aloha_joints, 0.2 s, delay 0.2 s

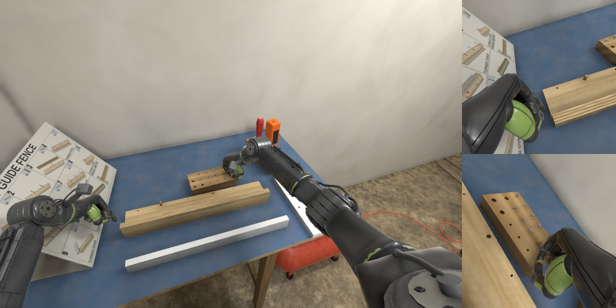R joints 47 30 -31 53 54 -54 -19, 646 -324 834, 0 0 -100, 95 32 0, 0, tips 18 36 106, 19 54 108, 7 44 67, -9 40 60, -21 39 54. L joints 43 14 -25 65 43 -68 18, 619 106 869, -17 -41 -90, -98 13 13, 0, tips 21 -44 80, 17 -47 124, 6 -44 75, -10 -40 66, -22 -38 59. Torso joints 467. Base. Camera 101 -40 1447, 69 -35 -63, -45 -89 0
[0.757, 0.240, -0.443, 1.139, 0.759, -1.181, 0.310, 0.00, 0.021, -0.044, 0.080, 0.017, -0.047, 0.124, 0.006, -0.044, 0.075, -0.010, -0.040, 0.066, -0.022, -0.038, 0.059, 0.816, 0.531, -0.541, 0.924, 0.936, -0.946, -0.339, 0.00, 0.018, 0.036, 0.106, 0.019, 0.054, 0.108, 0.007, 0.044, 0.067, -0.009, 0.040, 0.060, -0.021, 0.039, 0.054, 0.467, 0.000, 0.000, 0.000]

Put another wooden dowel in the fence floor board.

[0.756, 0.240, -0.443, 1.140, 0.759, -1.181, 0.310, 0.00, 0.022, -0.044, 0.080, 0.018, -0.048, 0.125, 0.006, -0.043, 0.075, -0.010, -0.040, 0.067, -0.022, -0.038, 0.060, 0.824, 0.551, -0.539, 0.976, 0.929, -0.989, -0.304, 0.01, 0.018, 0.039, 0.104, 0.019, 0.050, 0.106, 0.007, 0.044, 0.064, -0.010, 0.041, 0.057, -0.021, 0.040, 0.051, 0.467, 0.000, 0.000, 0.000]
